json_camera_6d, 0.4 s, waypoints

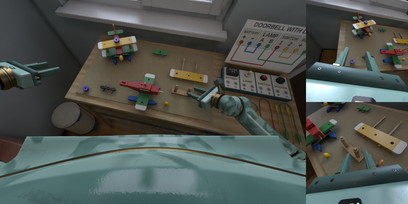R 206 -52 631, -52 -33 78, 76 -59 26, 37. L -397 -132 474, 34 -45 83, 91 37 -18, 50. Base. Camera 1419, 0 -41 -91
{"right": {"position": [0.206, -0.052, 0.631], "rotation": [-0.376, -0.735, -0.564, 0.765, -0.590, 0.259], "gripper": 0.037}, "left": {"position": [-0.397, -0.132, 0.474], "rotation": [0.230, -0.814, -0.534, 0.911, 0.372, -0.175], "gripper": 0.050}, "base": [0.000, 0.000, 0.000]}

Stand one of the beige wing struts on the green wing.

{"right": {"position": [0.194, -0.060, 0.647], "rotation": [-0.375, -0.736, -0.563, 0.765, -0.589, 0.259], "gripper": 0.037}, "left": {"position": [-0.397, -0.132, 0.474], "rotation": [0.230, -0.813, -0.534, 0.911, 0.373, -0.175], "gripper": 0.050}, "base": [0.000, 0.000, 0.000]}
